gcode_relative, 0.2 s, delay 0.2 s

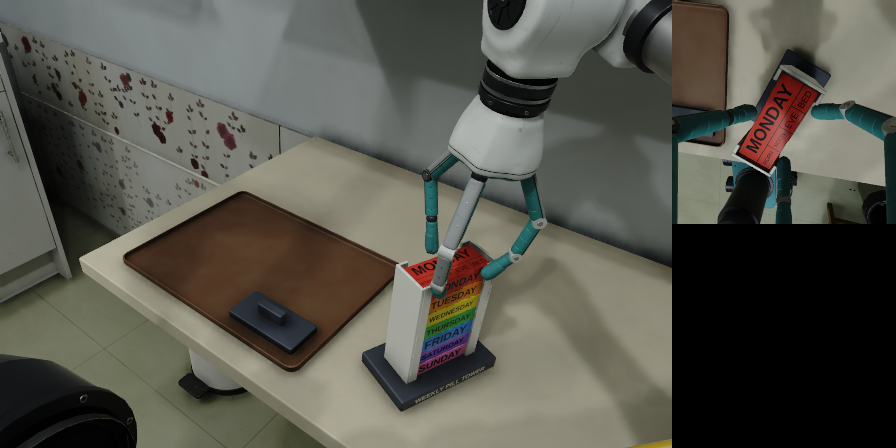R 517 -217 969, 6 10 -99, -50 -86 -12, 63, tips 0 -38 200, 33 19 199, -33 19 200. Camera 50 -319 1337, 72 39 -57, 50 -87 4

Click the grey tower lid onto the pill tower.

G91 G1 X-5.9 Y28.1 Z4.9 A-1.2 B-10.1 C1.8 S38.1
M100 (thumb) 0.0 7.3 -2.0
M100 (index) -10.4 -6.1 -1.9
M100 (middle) 10.0 -5.5 -2.1
